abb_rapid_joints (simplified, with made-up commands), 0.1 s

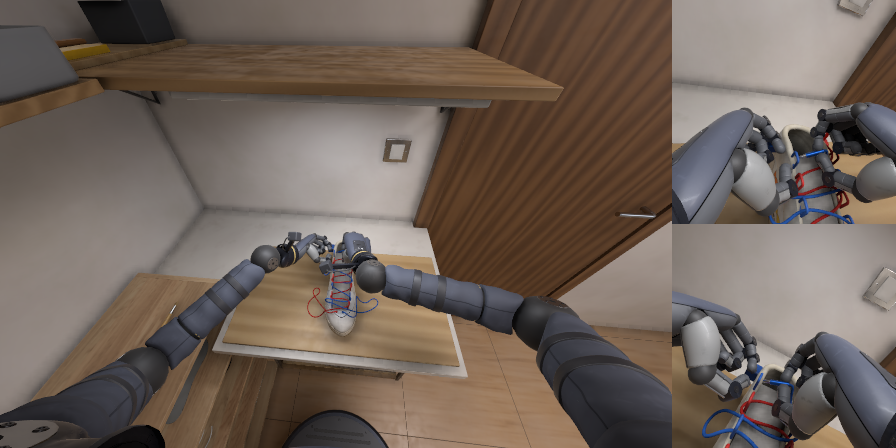R joints 53 25 -84 100 -6 -61 93, 581 18 998, 38 26 -89, 91 4 41, 0, tips 17 36 106, 19 53 107, 7 44 66, -10 41 59, -22 40 54. L joints 22 29 -36 93 52 -36 49, 576 56 985, 3 -81 -59, -100 -7 3, 5, tips 17 -32 107, 18 -62 108, 6 -43 74, -9 -40 66, -21 -39 60. Torso joints 845. Base. Camera 132 6 1560, 71 6 -70, 8 -100 0
T_ROB_R: MoveAbsJ [52.7,24.7,-84.5,99.9,-5.9,-61.2,93.5], v10, fine, tool0;
T_ROB_R: g_MoveTo 0.0;
T_ROB_R: Set_thumb [17.3,36.0,105.7];
T_ROB_R: Set_index [19.0,53.2,107.0];
T_ROB_R: Set_middle [6.8,43.7,66.4];
T_ROB_R: Set_ring [-9.8,41.2,59.3];
T_ROB_R: Set_little [-21.5,40.4,53.5];
T_ROB_L: MoveAbsJ [22.4,28.9,-36.1,93.3,52.2,-36.1,49.1], v10, fine, tool0;
T_ROB_L: g_MoveTo 5.3;
T_ROB_L: Set_thumb [17.1,-32.1,106.5];
T_ROB_L: Set_index [18.3,-61.6,108.1];
T_ROB_L: Set_middle [6.1,-43.3,74.2];
T_ROB_L: Set_ring [-9.5,-40.3,66.2];
T_ROB_L: Set_little [-21.0,-39.0,59.9];
Set_torso [845.4];
Set_base [0.0,0.0,0.0];

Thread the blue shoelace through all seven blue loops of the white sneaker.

T_ROB_R: MoveAbsJ [52.6,24.7,-84.4,99.9,-6.0,-61.1,93.6], v10, fine, tool0;
T_ROB_R: Set_thumb [17.5,38.4,104.7];
T_ROB_R: Set_index [18.9,51.5,106.0];
T_ROB_R: Set_middle [6.7,43.7,66.9];
T_ROB_R: Set_ring [-9.9,41.3,59.9];
T_ROB_R: Set_little [-21.3,40.4,53.4];
T_ROB_L: MoveAbsJ [22.4,29.1,-36.7,93.0,52.2,-35.4,49.2], v30, fine, tool0;
T_ROB_L: g_MoveTo 5.8;
T_ROB_L: Set_index [18.2,-61.5,108.0];
T_ROB_L: Set_middle [6.1,-43.4,74.4];
T_ROB_L: Set_little [-20.8,-38.9,59.9];
